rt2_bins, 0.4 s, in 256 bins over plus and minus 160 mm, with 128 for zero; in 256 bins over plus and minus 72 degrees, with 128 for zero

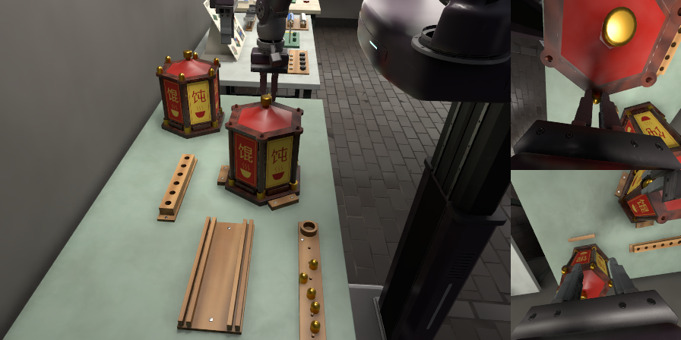R 461 -344 326, 1 -1 -100, 3 100 0, 49. L 336 -197 216, 0 -1 -100, 100 -3 0, 17. Base. Camera 324 734 646, 4 -80 -59, -100 -6 1

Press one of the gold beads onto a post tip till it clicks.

0 129 128 128 128 128 128 123 128 128 135 128 128 128 254 128 128 128
